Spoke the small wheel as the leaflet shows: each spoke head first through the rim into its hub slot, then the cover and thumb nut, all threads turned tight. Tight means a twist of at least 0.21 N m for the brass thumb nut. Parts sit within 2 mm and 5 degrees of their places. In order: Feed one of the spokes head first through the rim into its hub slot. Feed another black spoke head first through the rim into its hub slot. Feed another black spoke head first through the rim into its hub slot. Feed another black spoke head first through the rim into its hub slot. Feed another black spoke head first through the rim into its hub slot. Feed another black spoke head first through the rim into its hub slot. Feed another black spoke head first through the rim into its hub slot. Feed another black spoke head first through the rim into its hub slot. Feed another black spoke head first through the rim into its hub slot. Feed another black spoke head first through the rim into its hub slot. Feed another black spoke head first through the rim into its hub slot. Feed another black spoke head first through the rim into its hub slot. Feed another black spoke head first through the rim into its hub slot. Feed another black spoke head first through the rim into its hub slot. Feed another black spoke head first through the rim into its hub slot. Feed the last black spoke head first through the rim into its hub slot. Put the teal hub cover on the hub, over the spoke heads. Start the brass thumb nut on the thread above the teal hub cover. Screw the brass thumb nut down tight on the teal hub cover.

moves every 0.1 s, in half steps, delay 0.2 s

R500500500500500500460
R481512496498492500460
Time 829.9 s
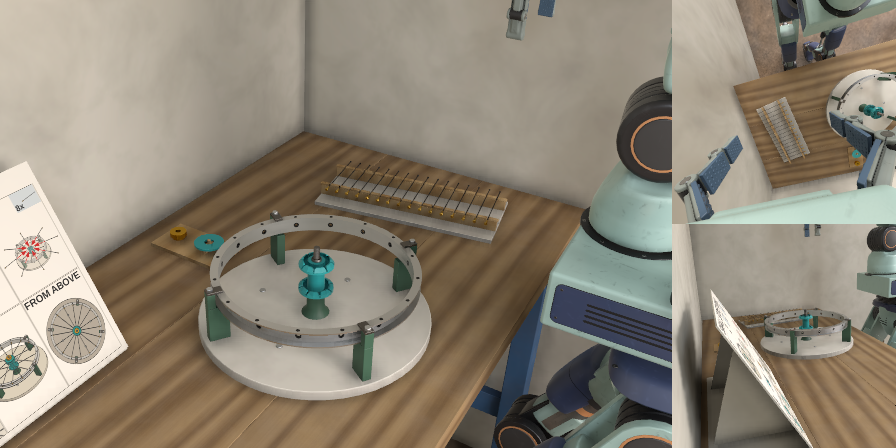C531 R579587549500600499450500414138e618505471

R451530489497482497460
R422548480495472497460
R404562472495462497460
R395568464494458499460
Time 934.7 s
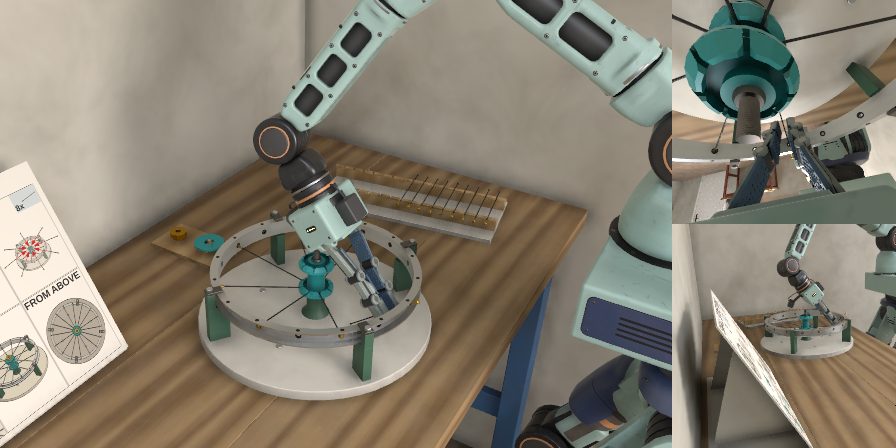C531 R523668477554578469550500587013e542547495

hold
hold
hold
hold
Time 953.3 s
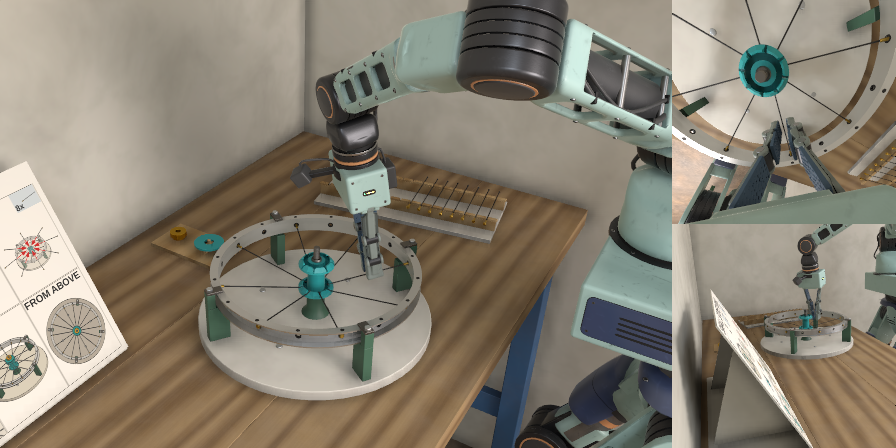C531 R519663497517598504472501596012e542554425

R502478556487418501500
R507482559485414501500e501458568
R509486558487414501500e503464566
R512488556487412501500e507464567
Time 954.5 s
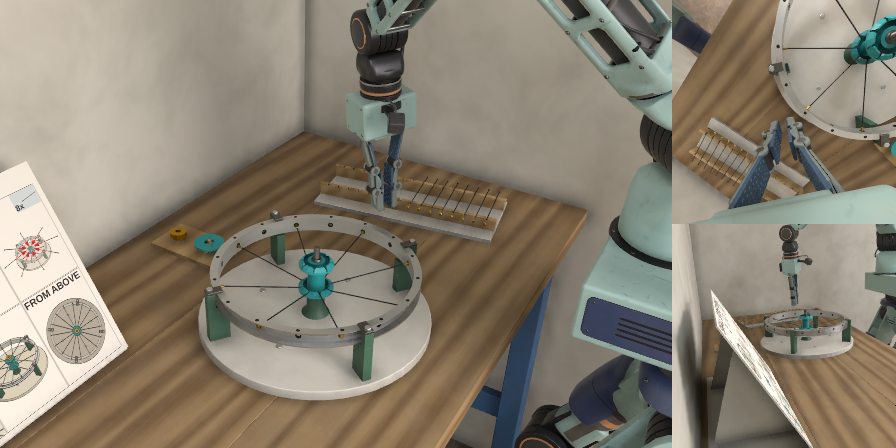C531 R526653533509600501421507439012e549531470

R519506550493410503500
R519508552495412503500
R519510550495414503500e520500556
R519512550495412503500
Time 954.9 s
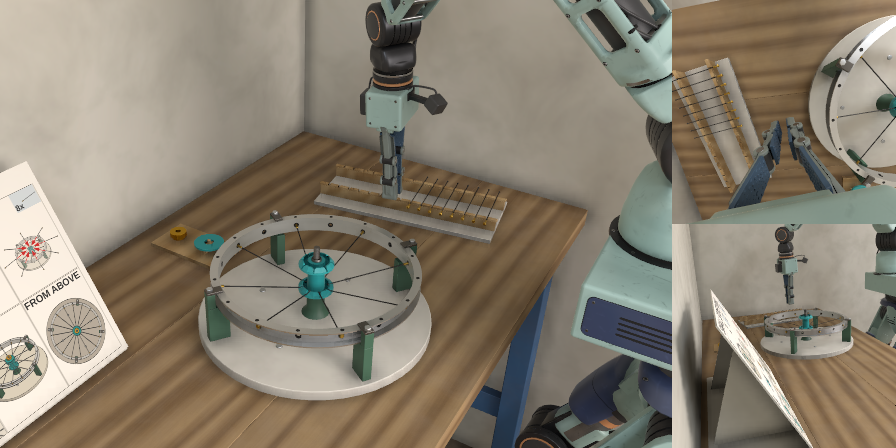C531 R530654543506600501470503405012e553528481

R519514552495410503500
R521514552497412503500
R521514550499414504500
R520520548499416504500
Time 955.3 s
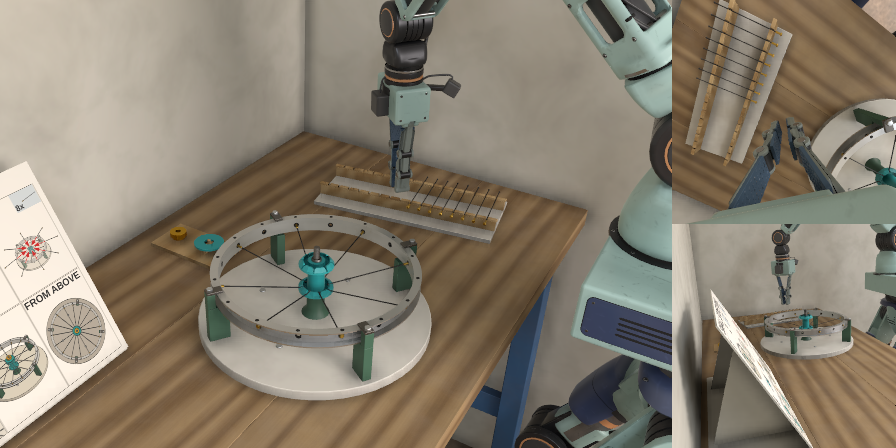C531 R534657554504600500537498407012e558529495

R518530545499420504500e521520554
R514536536500438502500
R506536520500464502500
R502528509502484502500
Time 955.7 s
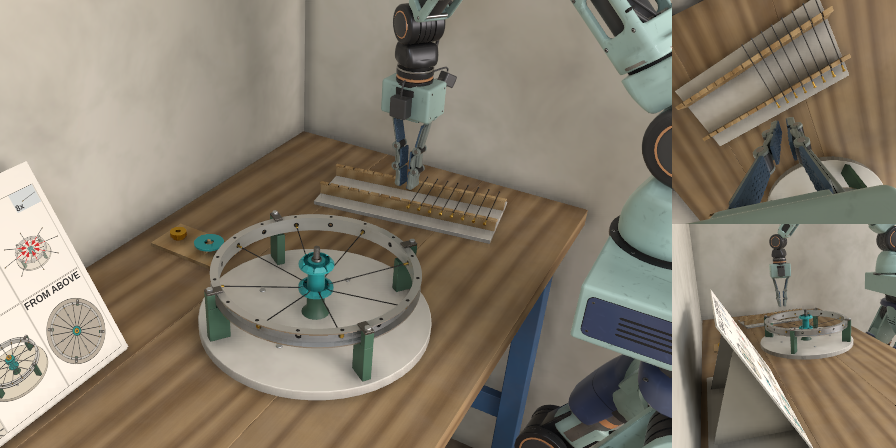C531 R538662565501600499585499448012e564532507

hold
R500502498500500500500
hold
hold
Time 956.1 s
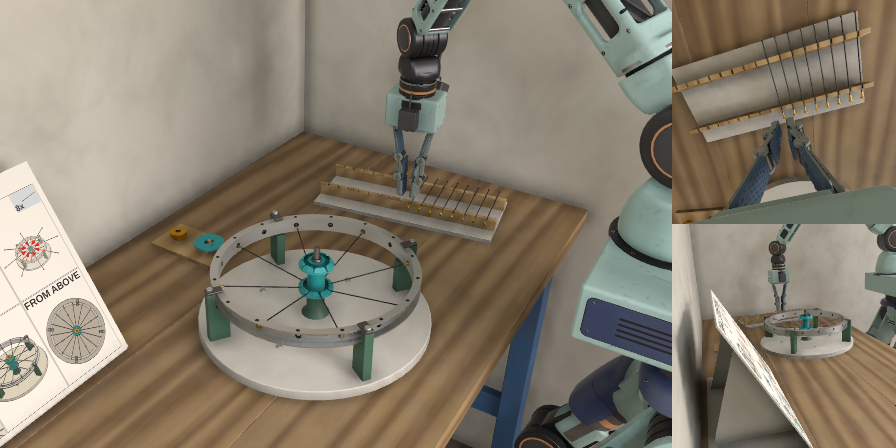C531 R539668568500600500593499463012e564535512

R500516502
R500532502
R500536500
R500528500
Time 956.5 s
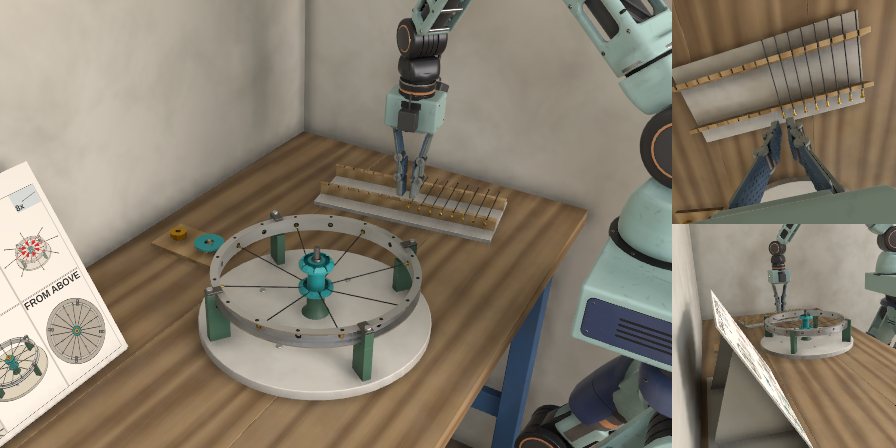C531 R539670568501600499593499463012e563537514

R500520498
R502516498
R502510498
hold
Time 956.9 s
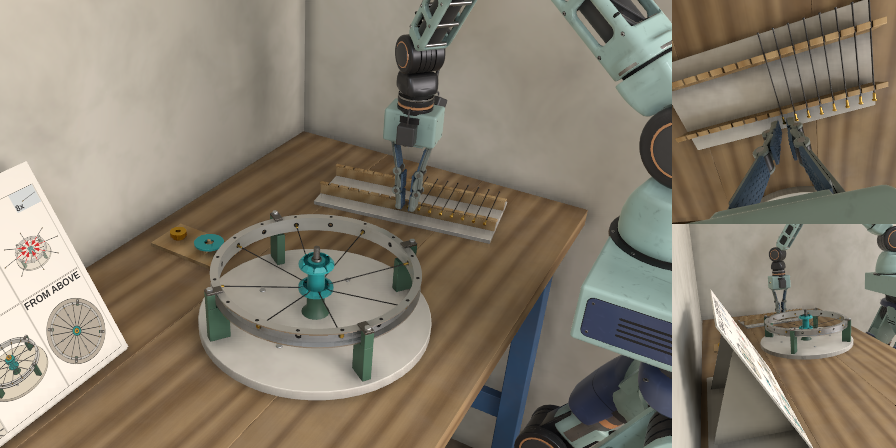C531 R539675568501600499593499463012e562539516

hold
R500500500500500500488
hold
hold
hold
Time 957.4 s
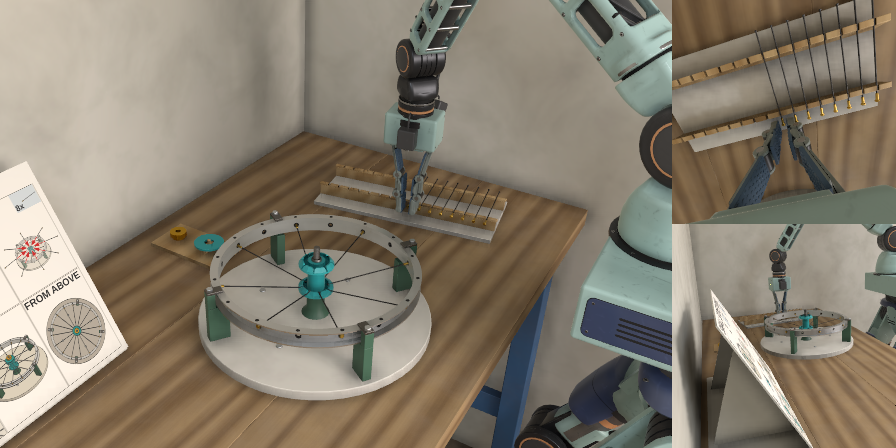C531 R539676568501600499593499463010e562540516

hold
hold
hold
hold
